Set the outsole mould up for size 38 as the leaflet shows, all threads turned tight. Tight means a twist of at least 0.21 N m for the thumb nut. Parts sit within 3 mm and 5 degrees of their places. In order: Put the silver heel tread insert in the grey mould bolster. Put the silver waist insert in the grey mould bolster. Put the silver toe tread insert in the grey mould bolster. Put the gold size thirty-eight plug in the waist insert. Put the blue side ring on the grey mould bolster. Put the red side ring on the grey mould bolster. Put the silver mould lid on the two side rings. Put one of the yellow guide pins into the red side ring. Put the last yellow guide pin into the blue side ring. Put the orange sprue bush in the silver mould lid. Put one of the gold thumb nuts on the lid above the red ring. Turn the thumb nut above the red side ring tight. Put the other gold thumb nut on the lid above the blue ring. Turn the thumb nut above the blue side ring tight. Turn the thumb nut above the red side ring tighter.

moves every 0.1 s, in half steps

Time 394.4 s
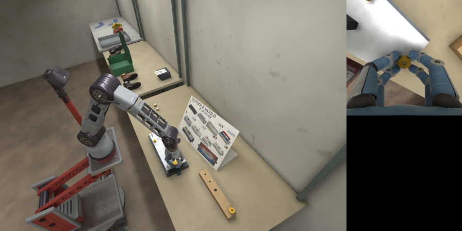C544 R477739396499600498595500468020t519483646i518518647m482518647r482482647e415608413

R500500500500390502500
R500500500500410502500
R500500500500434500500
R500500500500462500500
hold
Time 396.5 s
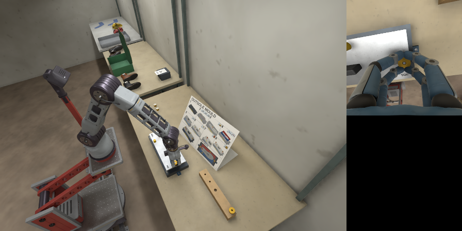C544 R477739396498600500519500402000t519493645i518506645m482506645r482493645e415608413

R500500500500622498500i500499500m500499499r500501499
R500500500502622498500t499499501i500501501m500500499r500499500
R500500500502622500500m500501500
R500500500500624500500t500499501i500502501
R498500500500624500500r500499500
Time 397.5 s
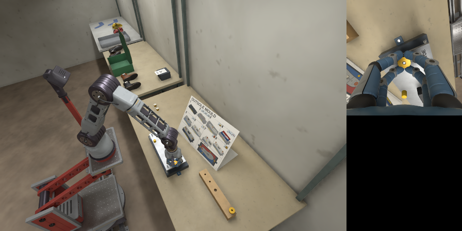C544 R477739396500600502400500499001t519491646i518507646m482508646r482492646e414607412

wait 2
Ri500502501m500501500r500499500
Rt500498500i500503501m500503500r500497500
Rt499494500i500507501m500507500r500493500
Rt499492501i500509501m500509501r500491501
Rt500493501i500508501r500492501
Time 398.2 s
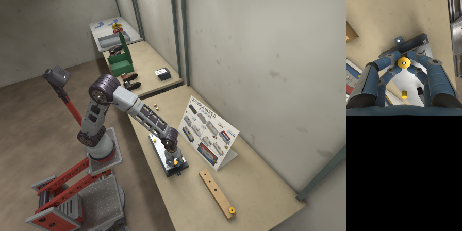C544 R477739396500600502400500499015t518484647i518515647m482515646r482485646e414607412

Ri500504500
Rt500499500r500498500
hold
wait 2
R500482500t500497500i500503500m500503500r500497500
R502464500t500493500i500507500m500507500r500493500
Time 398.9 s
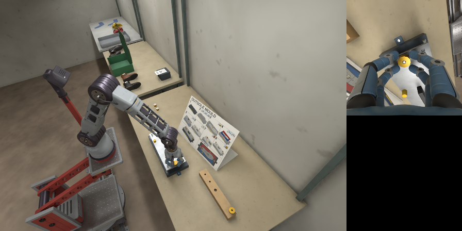C544 R477737396500600502400500499023t518481647i518519646m482519647r482481647e414607412

R506452494502496498500t500491500i500509500m500509500r500491500
R515454485504490496500
R532470464509478491500
R554490447511464485500
R567502432513454479500
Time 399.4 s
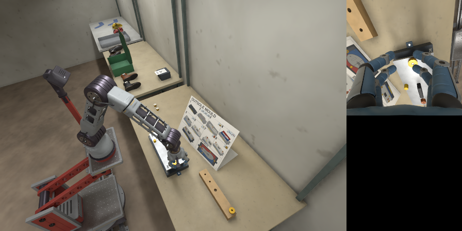C544 R486729388508599509403509480038t518473647i518527647m482527647r482473647e411606408

R571502428512450473500
R571502424508450468500
R573502427502450466500
R573502427498452462500
R573502427495452460500
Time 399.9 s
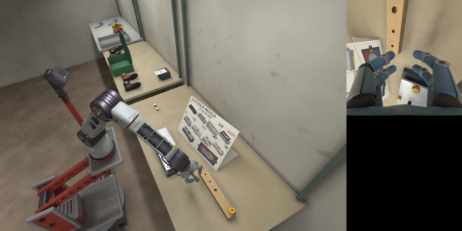C544 R506729370530593522428537442039t518473647i518527647m482527647r482473647e418616394

R571502426491454457500
R573502429485454455500
R573502429479458455500
R573504427475460454500
R573504429469462454500
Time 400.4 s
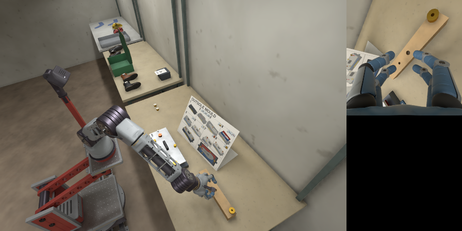C544 R524729353552582524468545417039t518473647i518527647m482527647r482473647e424628382

R573502429465464454500
R575502431461468455500
R573504429457472455500
R568504436454476461500
R558508446458482467500
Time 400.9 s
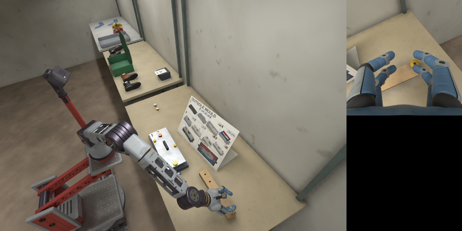C544 R545729333577562515509513401039t518473647i518527647m482527647r482473647e430642373

R540522465471488476500
R521536479483494487500
R509526493
hold
R500502502
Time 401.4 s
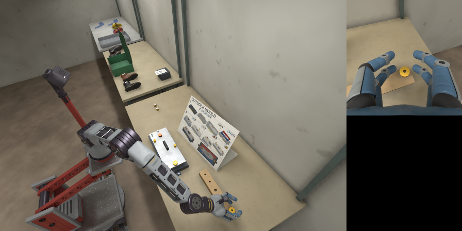C544 R549734329581557512514501401039t518473647i518527647m482527647r482473647e432650370

hold
hold
hold
R500502500
R500506500
R500516500
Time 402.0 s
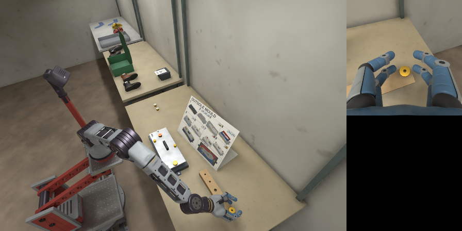C544 R549735329581557512514501401039t518473647i518527647m482527647r482473647e433651370

R498524500
R498530500
R500528500
R502520500
R500510500
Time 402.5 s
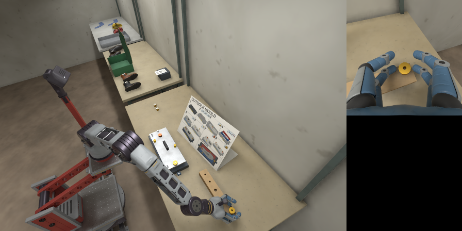C544 R549741329581557512514501401039t518473647i518527647m482527647r482473647e434654369

hold
R500502500
hold
R500500500
Rm500492500r500508500
hold
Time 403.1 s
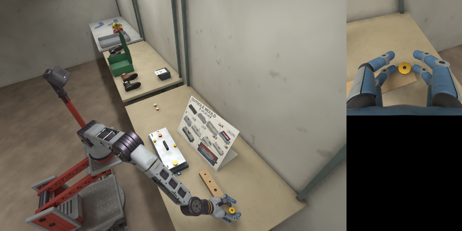C544 R549742329581557512514501401039t518473647i518527647m482526647r482474647e434655369

hold
hold
Rm500497499r500502500
Rm500496498r500504499
Rm500495498r500505499
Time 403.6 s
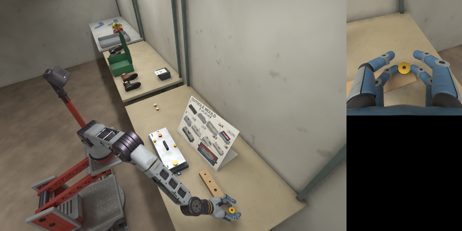C544 R549742329581557512514501401039t518473647i518527647m482520647r482479647e434655369

Rm500495498r500506498
Rm500495498r500507498
Rr500508498
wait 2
R498488504500498500500
R491472511500494502500
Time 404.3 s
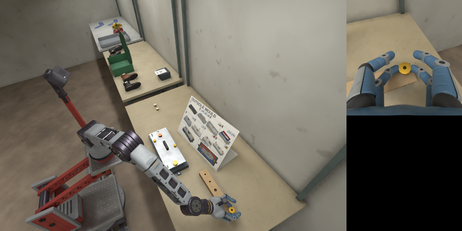C544 R549740330581557513515501401039t518473647i518527647m482521646r482481647e434654369

R472442534498486504500
R450422561496478506500
R430420588494468506500
R419442605493462508500
R412466615493458508500
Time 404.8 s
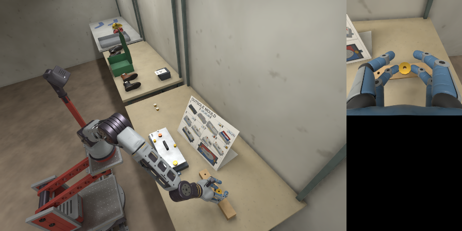C544 R533724350573562528538497408039t518473647i518527647m482521646r482481647e425633376

R410486616493456508500
R410498614495456508500
R412500615498456506500
R412500617500456506500
R412502617500454506500
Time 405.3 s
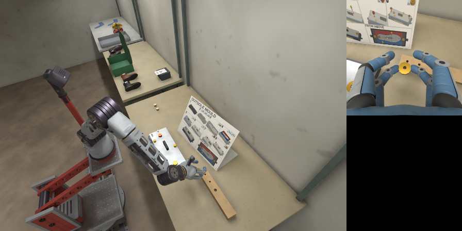C544 R509723380555566550569496428039t518473647i518527647m482521646r482481647e417619386

R412500615500454504500
R412500615500456504500
R410500614502456502500
R412502617504456502500
R412502615506456502500
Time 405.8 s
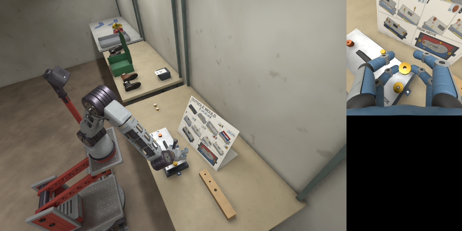C544 R486723410532567568591498459039t518473647i518527647m482521646r482481647e412610396

R412500617506458502500
R412500617506458500500
R412500617508458501500
R412502615510458501500
R415500613510458501500
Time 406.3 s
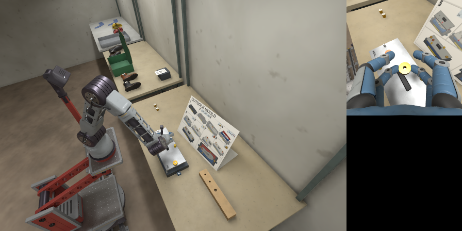C544 R462723440505562578600499494039t518473647i518527647m482521646r482481647e410606407

R421502607510462501500
R428504596510466501500
R450520567508476501500
R472534536506486502500
R489528513
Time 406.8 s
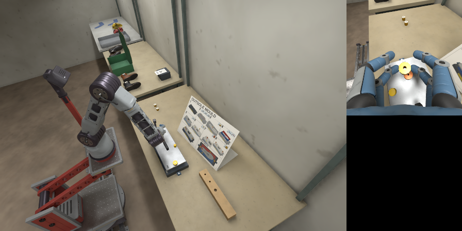C544 R448728457487557581599500516039t518473647i518527647m482521646r482481647e414607415

hold
R500500500
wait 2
R500502504
R499502510
R497504522
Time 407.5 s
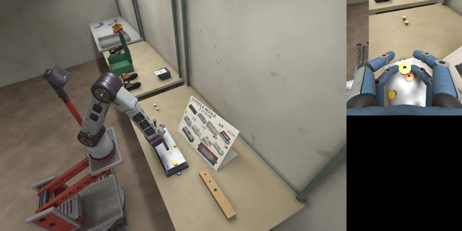C544 R448728459487557581599500516039t518473647i518527647m482521646r482481647e416608416

R494506532498498498500
R492506532
R494504524
R497506514
R500510506
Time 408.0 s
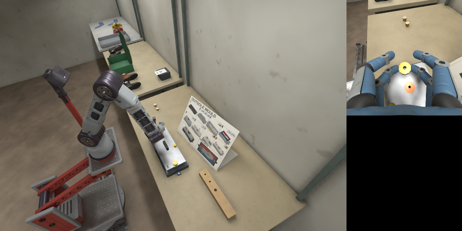C544 R446730465487558581599499517039t518473647i518527647m482521646r482481647e416608420

R500516500
R500522500
R500518500
R500512500
hold
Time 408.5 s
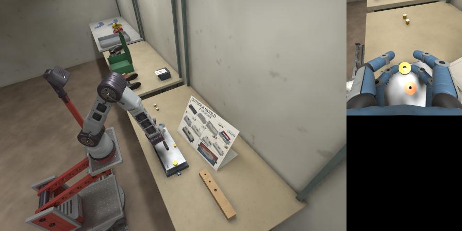C544 R446734465487557581599499517039t518473647i518527647m482521646r482481647e420610419

R500502500
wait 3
Rm500499500r500499500
Rm500499500r500501500
Rt500499500i500501500m500501500r500499500
hold
Rt500498500i500502500m500501500r500499500
Rt500498500i500502500m500501500r500499500
Rt500497500i500503500m500503500r500497500
Rt500499500i500501500r500498500
Rt500501500m500505500r500495500
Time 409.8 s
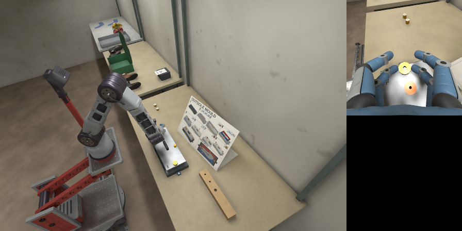C544 R446734465487558581599499517045t518469647i518530647m482524646r482477647e420611419

Ri500499500m500504500r500494500
hold
Rm500502500
hold
hold
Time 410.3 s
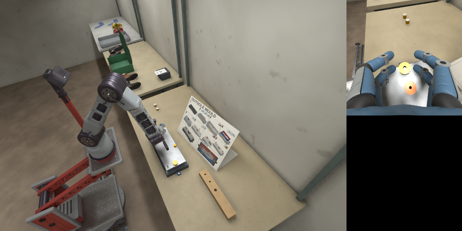C544 R446734465487557581599499517043t518471647i518529647m482529647r482472647e420611419

R500480500498496498500
R500460500497488492500
R502454500494466476500
R504462500490444461500
R504476500489426449500
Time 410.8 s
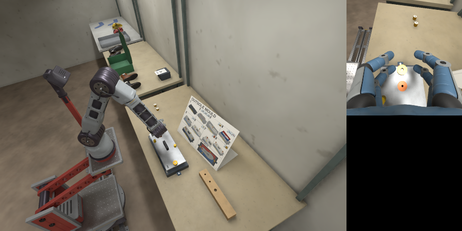C544 R446726465477566572587481545043t518471647i518529647m482529647r482471647e412605423

R504490500490414445500
R504498502492408443500
R502496502494404443500
R502496502496402446500
R502498502495402450500
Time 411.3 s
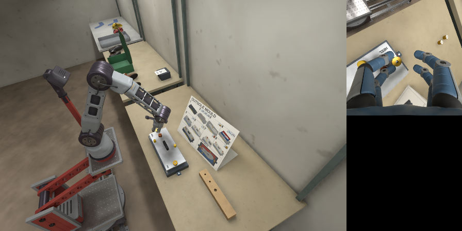C544 R446725465467585542508458591042t518471647i518529647m482529647r482471647e406601432

R500498502497400452500
R498496502497398454500
R498498502497396456500
R498498502497394458500
R498500502497394460500
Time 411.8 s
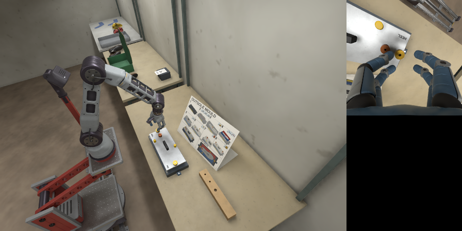C544 R446725464480597513419476554042t518471647i518529647m482529647r482471647e397597438

R498498502496394464500
R498500500494400468500
R498502500494412472500
R498520500495440480500
R498534500497468490500
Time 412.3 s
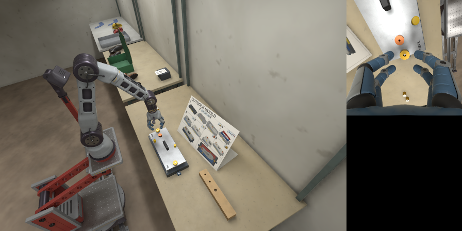C544 R446728464500600501401500485042t518471647i518529647m482529647r482471647e388594440

R498528500498488496500
R498510500
hold
hold
R500500500
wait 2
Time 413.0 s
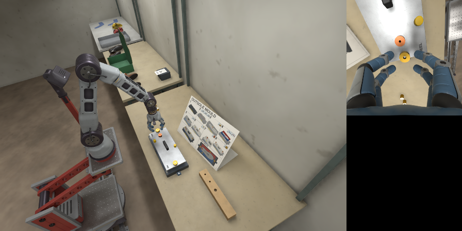C544 R446731464501600500402501482042t518471647i518529647m482529647r482471647e390595441

R500506500502500502500t500504500i500497500m500497500r500504500
R498512500t500508500i500493500m500493500r500506500
R500524500i500490500m500490500
R500532500502500500500t500506500i500495500m500495500r500506500
R500530500t500505500i500495500m500495500r500506500
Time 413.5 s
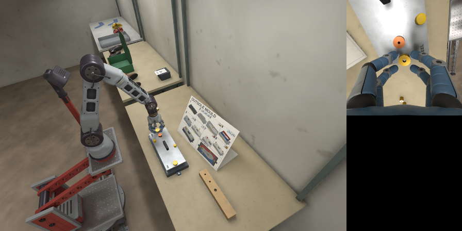C544 R446736464500600502402500482025t518480647i518521647m482521647r482478647e394596442

R498518500t500504499i500495499m500495499r500507498
R500508500t500511496i500484495m500485495r500515494
Rt500501500i500499500m500499500r500501500
Rt500498501
Rt500495502r500494503
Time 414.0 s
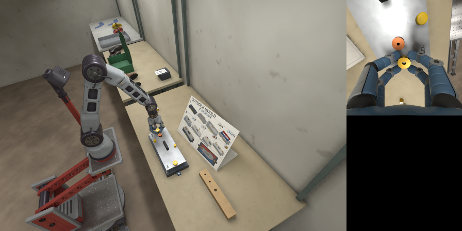C544 R446738464500600502402500482017t518484646i518516646m482516646r482484646e396597443

Rt500500501i500500501m500500501r500499501
Rt500504500i500496500m500496500r500505500
R502500500t500505500
R502500500500502500500t500505500i500495500m500495500r500505500
R500500498500504500500t500503499i500495499m500495499r500505498
R500500500500514500500t500510496i500485494m500485494r500515494
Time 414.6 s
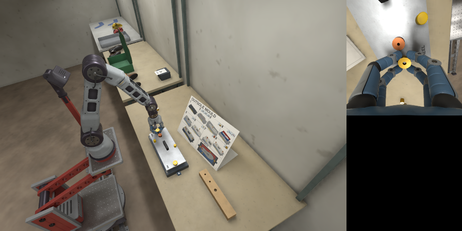C544 R446738463500600502401500484007t518489646i518512646m482512646r482488646e396597443

R500500500500532500500t500511495i500484493m500484493r500516493
R500500500500568500500t500505498i500493497m500491496r500509496
R500498500500600500500
R502498500500616500500
R500498500500620500500t500501500i500497499m500495498r500504498
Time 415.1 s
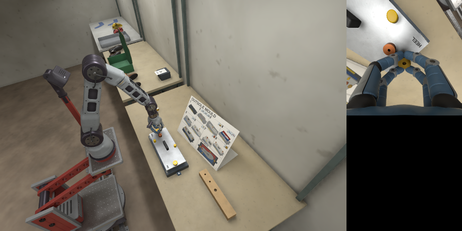C544 R446738464501600501407500538000t519493645i518507645m482509645r482492645e396597443

R500498500500622500500m500494498
R500498500500622498500t500501499i500496498r500505498
R502500500502622498500
R502500500502622500500i500498499m500495498r500503499
R502498500502622500500i500497499r500504498
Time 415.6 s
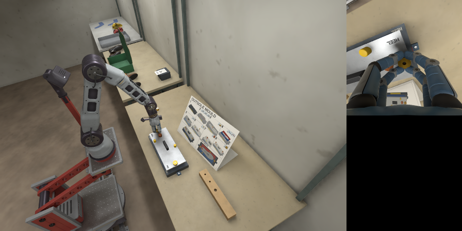C544 R446738464502600500501500600000t519493644i518507645m482509645r482493645e395597444

R502498500500620500500t499503499i500495498m500493497r500506497
R502498500500620500500i500494497m500492496r500507497
R502500500500622500500
R502498498500622498500t500503499m500493497
R502498498500620498500i500495498r500506497
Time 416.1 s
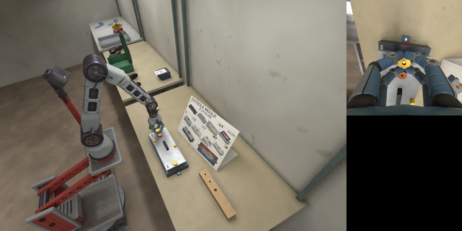C544 R446738464500600498589501546000t519493645i518506644m482508645r482493645e396598444

R502498498502620500500
R500498498502622500500
R500498498500622500500
R500498498500622500500
R500500498500622500500t499502499i500497498m500496498r500505497
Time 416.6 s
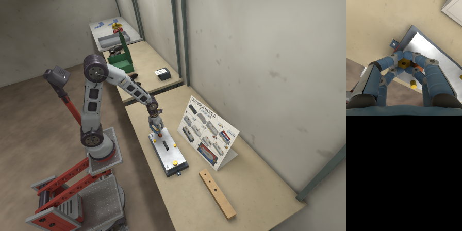C544 R446738464498600499582501443000t519493645i518506644m482507644r482492645e397598444

R500498498500622500500r500505498
R500498498500620500500i500498499
R500498500500620498500t500503499i500496498m500495498r500506497
R500500500500622498500t500505498i500494497m500493497r500509496
R500500500500622500500
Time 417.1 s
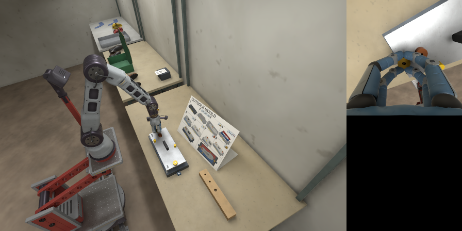C544 R446738463499600500489500401000t519492645i518506644m482507645r482492645e397598444

R502498498502622500500r500508497
R502498498502616500500i500494498
R500498500500596500500
R502498500500570500500t500504499i500495498m500494498r500507497
R502498500500538500500t500503499i500496498r500506497
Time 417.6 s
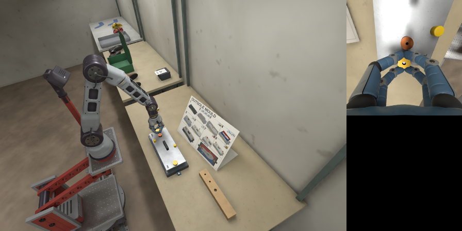C544 R446738464499600502415500448000t519493645i518506645m482508645r482493645e396598443

Rt500502500i500497499m500496499r500504499
Ri500498499m500496499
Rt499500500i500499500m500498499r500502499
Ri500499500m500498499r500501499
R500500498t499497501i500502501m500501500r500499500
Rt500493501i500507501m500505501r500494501
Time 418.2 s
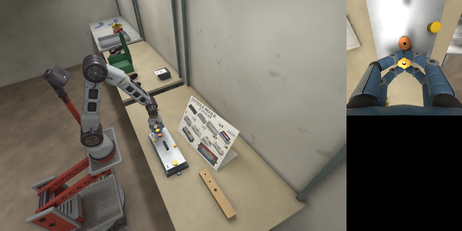C544 R446738464499600502411500453000t519492646i518508645m482509645r482492646e396598443

R500496500500498500500t500490501i500510501m500509501r500490501
R502492500500494500500t500491501i500510501m500509501r500490501
R500488498500482500500i500506501m500508501
R500490498500464500500t500499500m500504500r500498500
R500494500500430500500m500501500
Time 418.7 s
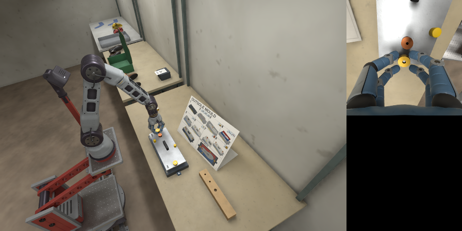C544 R446736463499600502422500438020t519482647i518518647m482519646r482482647e395597442

R500498502498400500500
R500500502498386500500m500499500
R500500500500382500500
R500500498500380500500
R500500500500380500500
